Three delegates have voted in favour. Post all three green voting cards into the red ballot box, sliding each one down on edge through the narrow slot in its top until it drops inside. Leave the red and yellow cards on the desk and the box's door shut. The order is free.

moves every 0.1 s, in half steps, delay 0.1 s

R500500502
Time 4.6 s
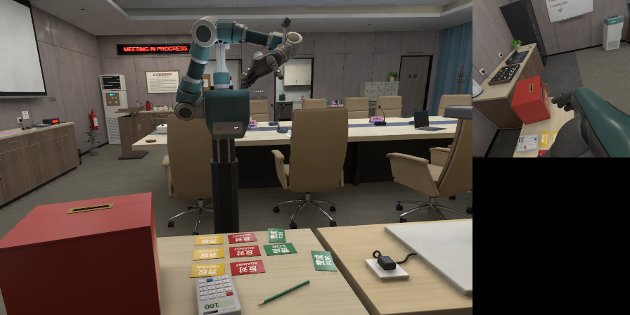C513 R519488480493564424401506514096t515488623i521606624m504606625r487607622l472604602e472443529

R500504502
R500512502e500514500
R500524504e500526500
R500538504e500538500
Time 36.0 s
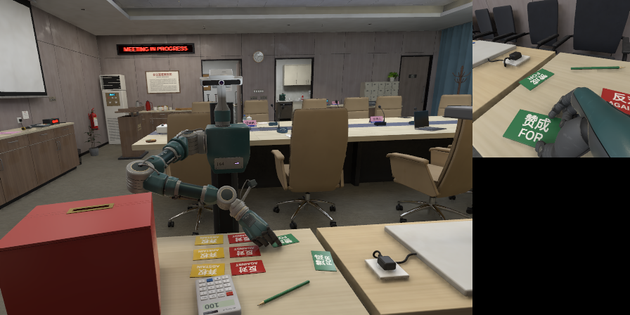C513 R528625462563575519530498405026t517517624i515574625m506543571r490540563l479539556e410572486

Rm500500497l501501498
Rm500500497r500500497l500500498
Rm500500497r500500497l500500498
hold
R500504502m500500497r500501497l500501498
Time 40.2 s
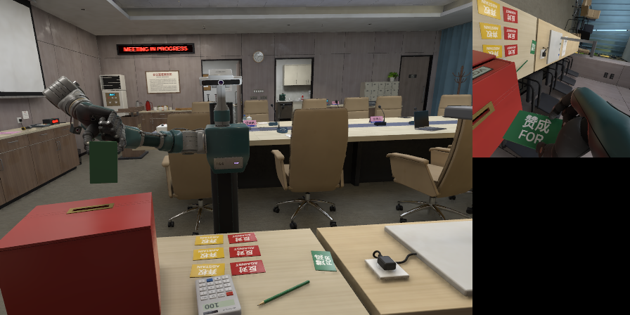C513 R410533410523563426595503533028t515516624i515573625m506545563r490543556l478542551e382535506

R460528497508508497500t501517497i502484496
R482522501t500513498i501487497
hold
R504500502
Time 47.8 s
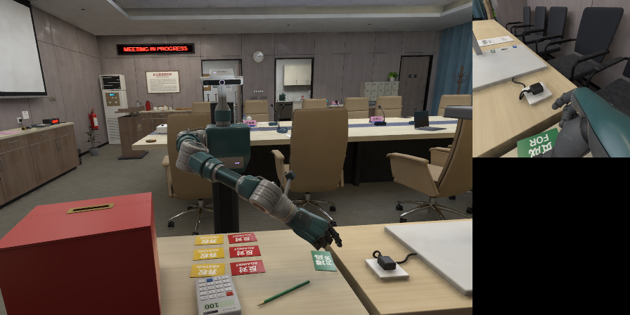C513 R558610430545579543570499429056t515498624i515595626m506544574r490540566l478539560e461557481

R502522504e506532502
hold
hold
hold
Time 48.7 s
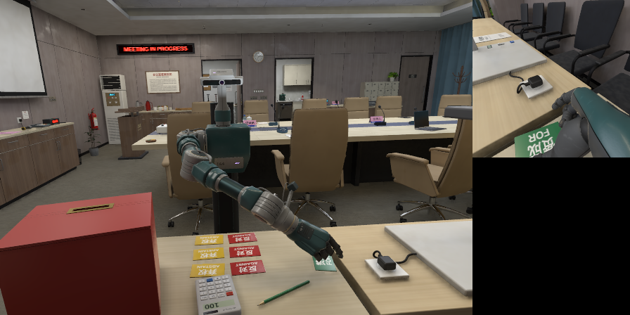C513 R559618430544579543571499429056t515498624i515595626m506544574r490540566l478539560e462563481

R498540502500498500500
R500534504
R500524502
R500512502
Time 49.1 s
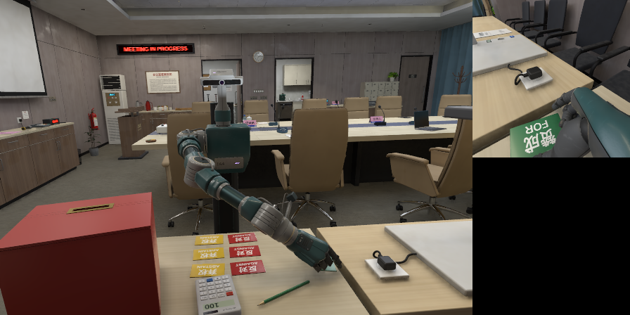C513 R558625430544579543571499430056t515498624i515595626m506544574r490540566l478539560e465568483

hold
Rt498501500
hold
Rt498503500i500498500
Rt498508500i500493500
Rt498513500i500489500
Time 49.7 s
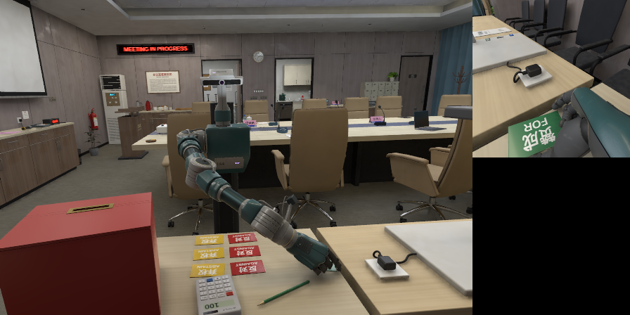C513 R558626429544579544571499430056t517498624i515594626m506544574r490540566l478539560e465569483

R502502504t498513500i500489500
Rt498513500i500489500
Rt498512500i500489500
Rt498511500i500488500
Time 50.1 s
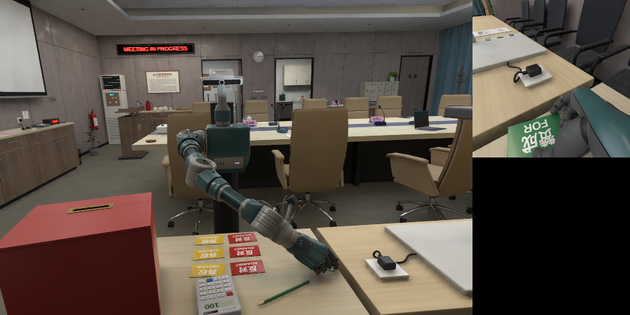C513 R558625429544579544571499430038t517509624i515581626m506544574r490540566l478539560e465569483

Rt498503500i500497500
Rt499508500i501492499m500500498r500500498l501500498
Rt499510499i501491498m500500497r500500497
Rt498511499i500490498m500500497l501500497
Rt498512499i500489498m500500497r500500497
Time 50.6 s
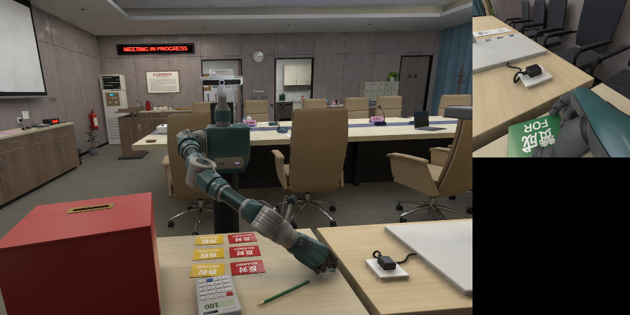C513 R558626429544579543571499430032t518513624i516576625m506544571r490540563l479539558e465569483

Rt498510499i500491499m500500497l500500498
Rt498511499i501490499m500500497r500501498l500500498
Rt498512499i501488499r500501498l500501498
R500502504t498514498i501487498m500500498
hold
Rt499516498i501485497m500500498r499501498l500501499
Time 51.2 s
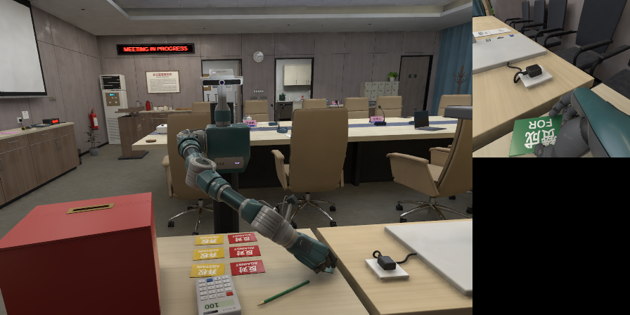C513 R558625429544579543571499430032t517513624i515576626m506544567r490541560l479540554e465569483

Rt499517498i502484497l500501498
Rt499518497i502482496
Rt499520497i502481496m500501499r500501499
hold
Rt499519496i501482495m500501498r500501499l500500499
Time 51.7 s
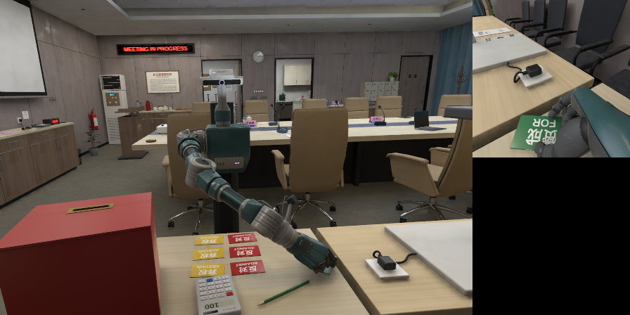C513 R558625430544579544571499430029t517516624i516574625m506545564r490543558l478541552e465569483

Rt499521496i501481495r500501499
R500500504t500522496i502480495r500501498
R500490504
R500476504498500500500
R496454502496498500500
R490438501496498500500
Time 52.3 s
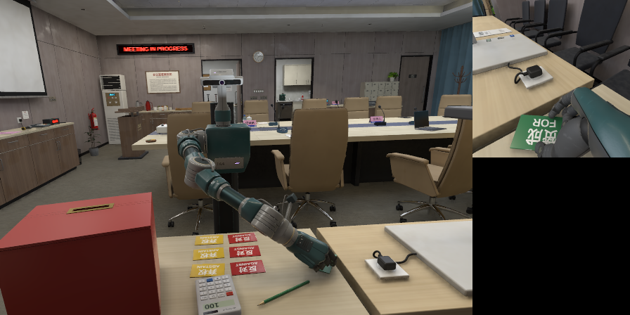C513 R558623430544579543571498430029t517516625i516574625m506545564r490543556l478541552e463565482

R480420501492496499500
R470406500486494499500
R454394499480490499500
R440390498476488498500
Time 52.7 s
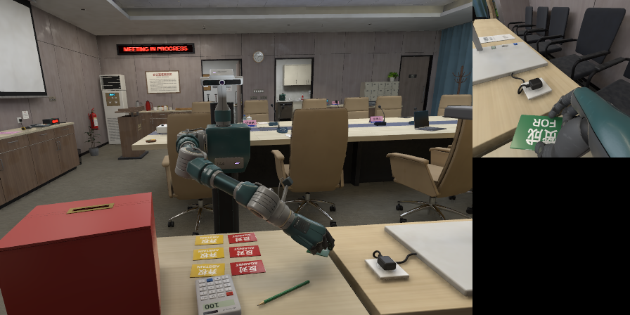C513 R554606429543582538574493433029t517516625i516574625m506545564r490543556l478541552e452552479

R426392495474486498500
R418396494472484500500
R410404491470484500500
R406412491466484499500
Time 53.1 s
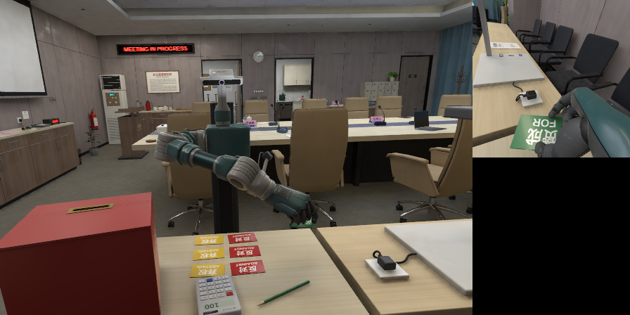C513 R536582426540588524580478445029t517516625i516574625m506545564r490543556l478541552e435540480

R400420491464484499500
R396424492464484501500
R392428490462484501500
R390434490462484501500
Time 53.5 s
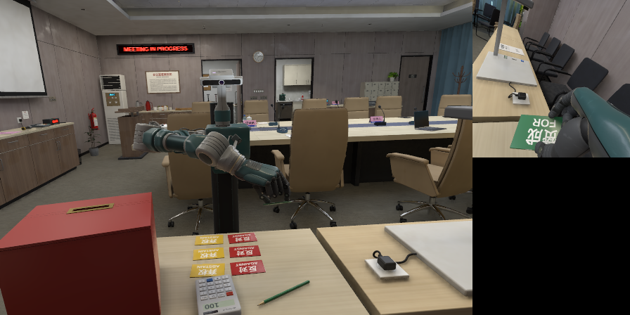C513 R517568424539592507585467459029t517516625i516574625m506545564r490543556l478541552e416534485

R390438490460484503500
R388442492460484503500
R386446490460484505500
R384450489460486505500
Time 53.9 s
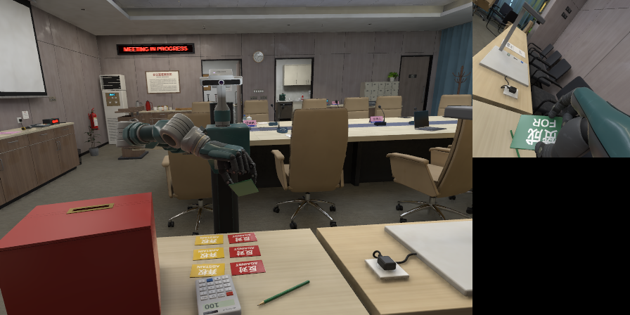C513 R494556421538591484589460479029t517516625i516574625m506545564r490543556l478541552e400535492

R383454487460486505500
R380456489460488505500
R381460487462488505500
R381464487462488505500
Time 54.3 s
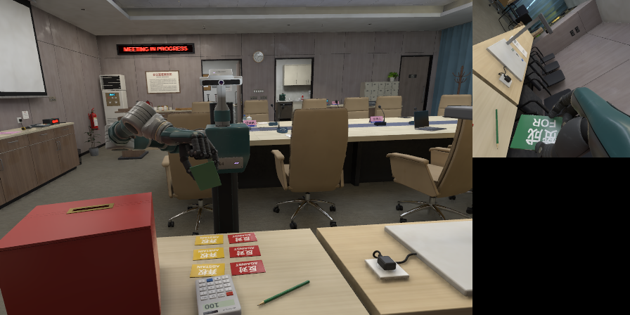C513 R469547417537585462592460499029t517516625i516574625m506545564r490543556l478541552e388538500

R379468487463490507500
R377470487465492507500
R377472487467492508500
R377478485467492508500
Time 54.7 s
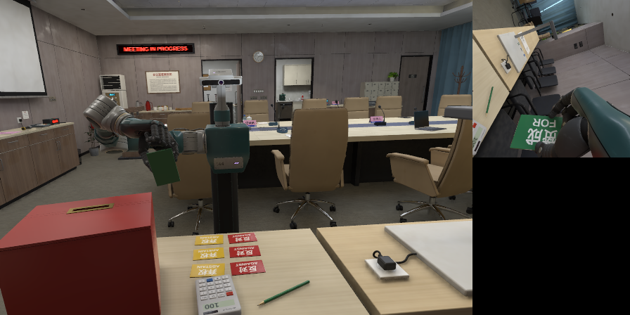C513 R440539413536573442593467517029t517516625i516574625m506545564r490543556l478541552e381541505

R379484485471494506500
R381490485473496506500
R395500486479496507500
R411510489484496505500
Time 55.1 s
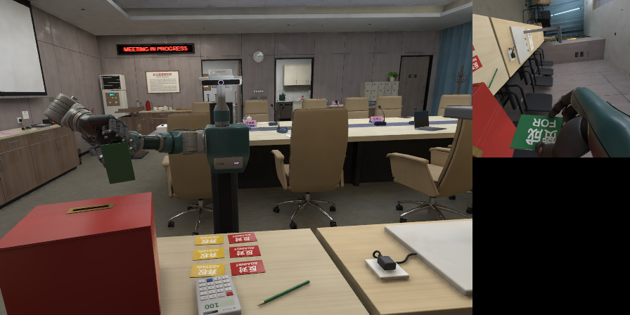C513 R418537410536564432593474525029t517516625i516574625m506545564r490543556l478541552e379542507

R436522491490498503500
R460530495
R482520499
hold
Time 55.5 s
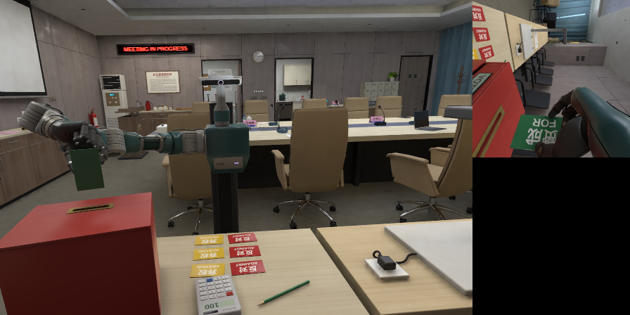C513 R406542408536560429593477528029t517516625i516574625m506545564r490543556l478541552e379544507

hold
R504498504
R504500502
R504512500
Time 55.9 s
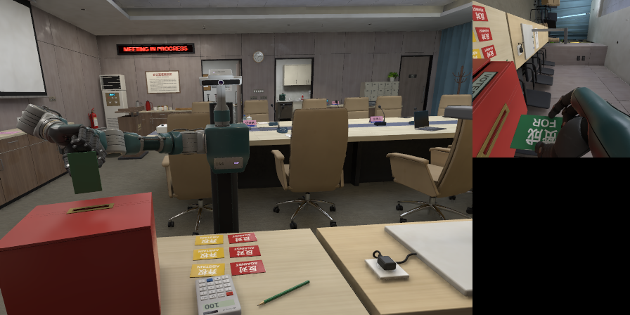C513 R406542408536560429593477528029t517516625i516574625m506545564r490543556l478541552e379544507

R504526500
R504534500
R504532500498500500500
R504526502
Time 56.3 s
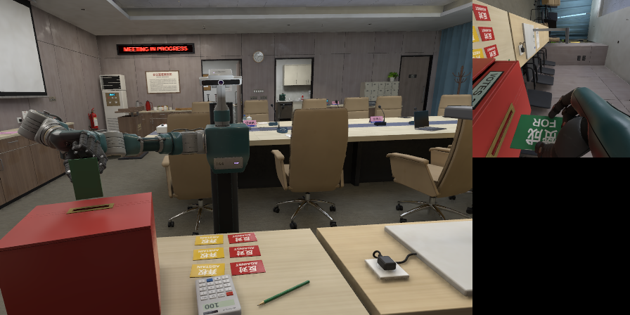C513 R406547407536560429593477528029t517516625i516574625m506545564r490543556l478541552e378547507

R504520504e496506502
R502518504e498504500
R502520502e498504500
R502528502e498514498
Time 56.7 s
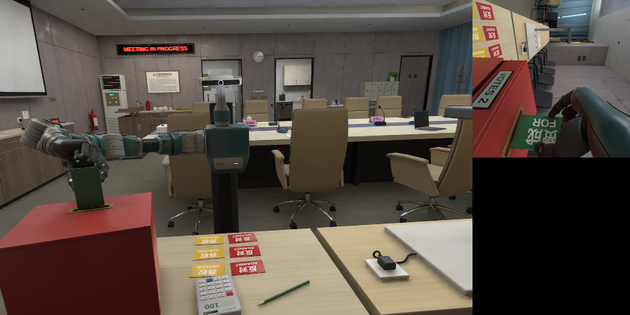C513 R406552407536560428593477528029t517516625i516574625m506545564r490543556l478541552e376548509

R502532502e498516498
R502530502e498516500
R504522504e496506500
R504514504e498504500
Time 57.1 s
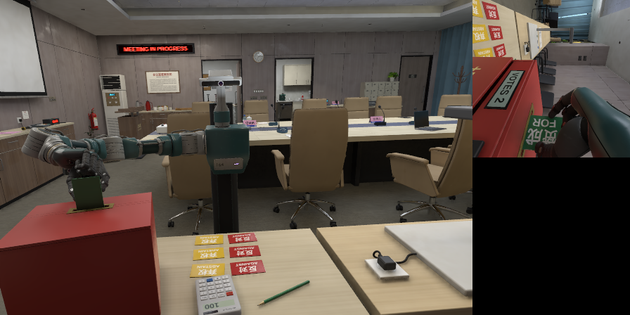C513 R406558407536560428593477528029t517516625i516574625m506545564r490543556l478541552e375551510

R502510504e500504496
R502504502e502502494
Re502500494
hold
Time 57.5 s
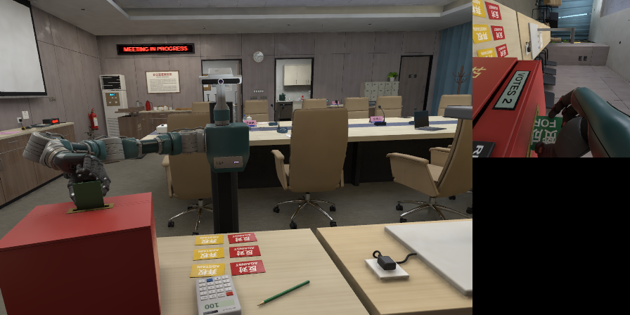C513 R406560407536560428593477528029t517516625i516574625m506545564r490543556l478541552e375551510

hold
Rm500500499l500500499
Rt499516497i501486497m500499501r500499501l500500501
Rt498503500i500499500m500499505r500497504l501498503
Rt498493500i499510500m500499510r500498508l501498507
Rt498491500i499513500r500499505l501499504
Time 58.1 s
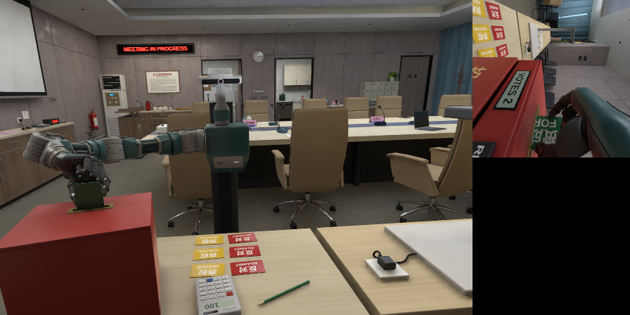C513 R406560407536560428593477528028t516516625i516575625m506544568r490541560l478539555e375551510

Rm500500506r500500503l500500502
Ri500505500r500500502l500500502
Rt500499500
Rr500500502
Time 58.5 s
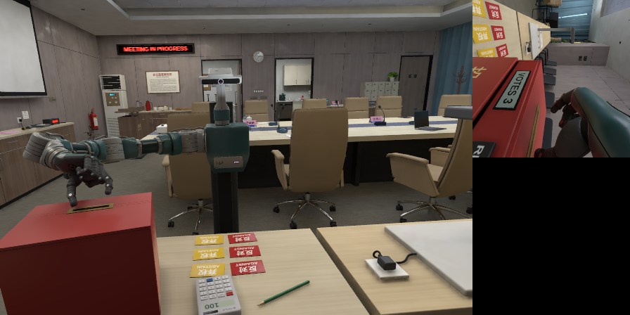C513 R406560407536560428593477528043t515507625i515587625m506544574r490541564l478539558e375551510

Ri500499500r500500502l501500501
hold
hold
R502482504t500494500i500506500
R501464508t500488500i500512500
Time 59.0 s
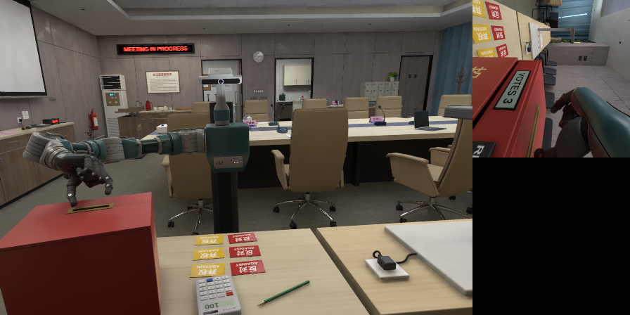C513 R406560407536560428593477528042t515507625i515586625m506544574r490541566l479539559e375551510

R499448514t500486500i500514500
R498442522
R494436532
R491434539
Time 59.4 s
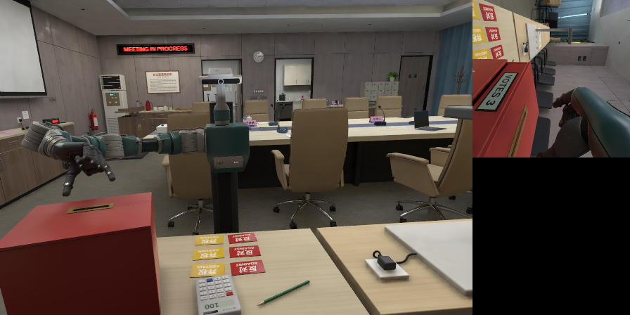C513 R405548411536560428593477528065t515493624i515601625m506544574r490541566l479539559e374547512

R489440543
R491452541
R493464536
R496472530500498500500
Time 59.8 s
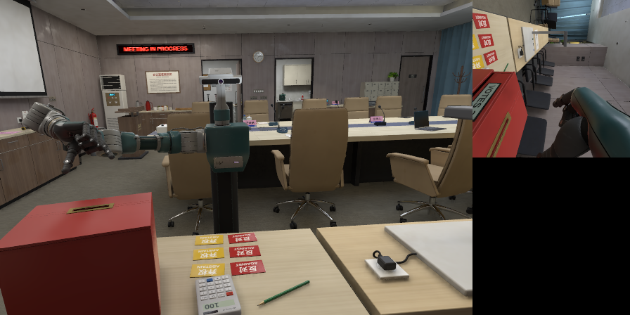C513 R403539418536560428593478528065t515493624i515601625m506544574r490541566l479539559e371544516

R499484520
hold
R502498502
hold
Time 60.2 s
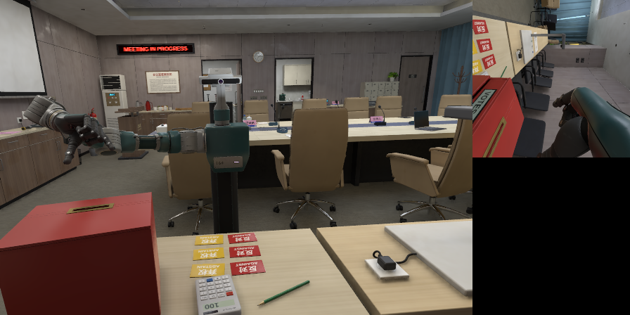C513 R402536421536560429593477528065t515493624i515601625m506544574r490541566l479539559e370544517

hold
hold
hold
hold
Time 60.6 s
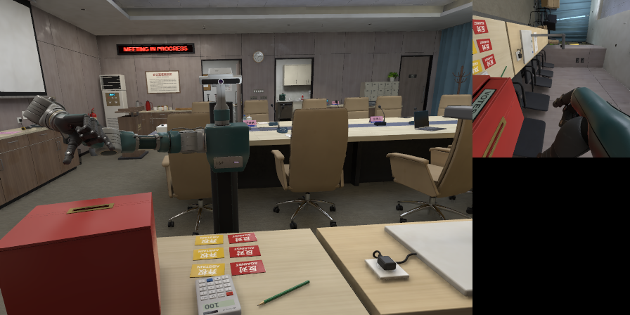C513 R402536421536560429593477529065t515493624i515601625m506544574r490541566l479539559e370544517

hold
hold
hold
hold
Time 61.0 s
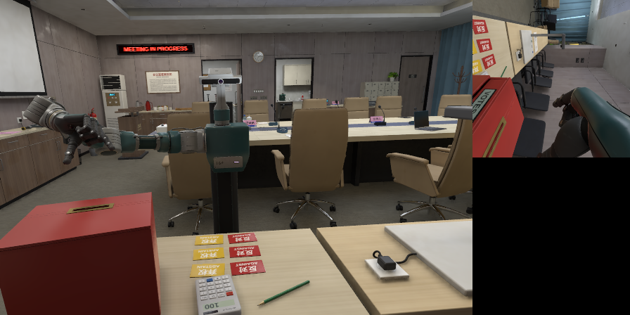C513 R402536421536560429593477529065t515493624i515601625m506544574r490541566l479539559e370544517

done
